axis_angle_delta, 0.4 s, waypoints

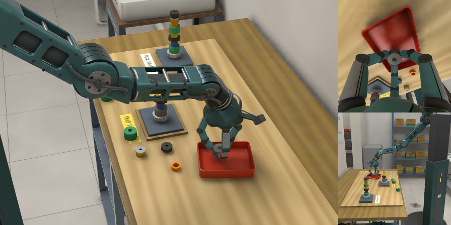R 309 503 60, 0 -1 -100, -19 -98 1, 32, tips 0 -24 153, 21 12 153, -22 12 152. Base. Camera 878 -333 962, -52 59 -62, 75 67 0

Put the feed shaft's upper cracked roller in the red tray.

position: 0.0 0.0 -1.8; rotation: 0.86 -0.50 0.12 0.2; gripper: 1.7; thumb: 0.0 0.3 -0.1; index: -0.4 -0.3 -0.1; middle: 0.3 -0.2 -0.1
base: 0.0 0.0 0.0
